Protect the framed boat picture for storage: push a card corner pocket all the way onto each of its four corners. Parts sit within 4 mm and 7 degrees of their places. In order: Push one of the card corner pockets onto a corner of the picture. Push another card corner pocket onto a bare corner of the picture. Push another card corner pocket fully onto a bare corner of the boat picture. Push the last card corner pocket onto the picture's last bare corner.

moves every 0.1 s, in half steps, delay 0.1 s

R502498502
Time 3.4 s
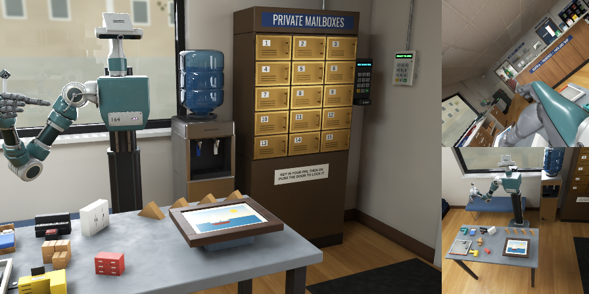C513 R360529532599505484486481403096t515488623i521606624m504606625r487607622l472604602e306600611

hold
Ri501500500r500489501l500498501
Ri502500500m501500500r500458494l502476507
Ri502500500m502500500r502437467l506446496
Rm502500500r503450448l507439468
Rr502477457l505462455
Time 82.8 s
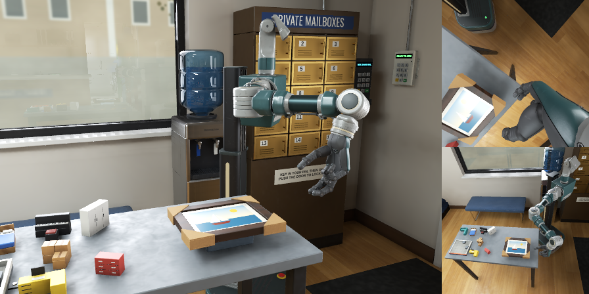C513 R554574488420550467546587519070t515504625i523589626m506590625r490540566l479539560e519530546

hold
hold
hold
hold
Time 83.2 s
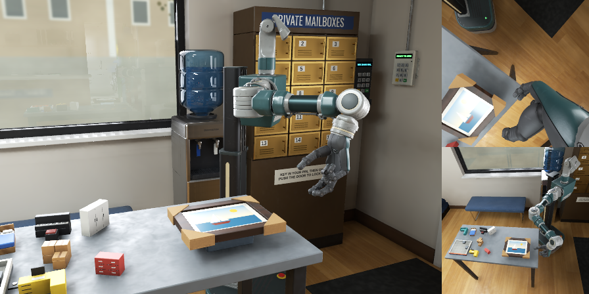C513 R554574488420550467546587518070t515504625i523589626m506590625r490540566l479539560e519530546

hold
hold
hold
hold
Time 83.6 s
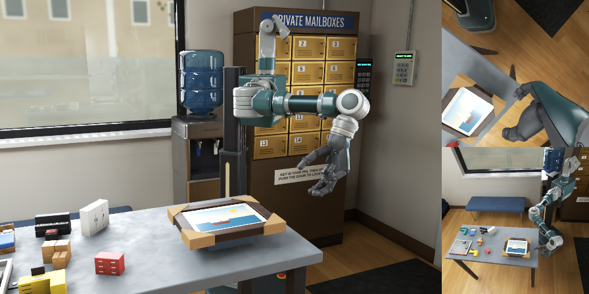C513 R554574488420550467546587518070t515504625i523589626m506590625r490540566l479539560e519530546

done
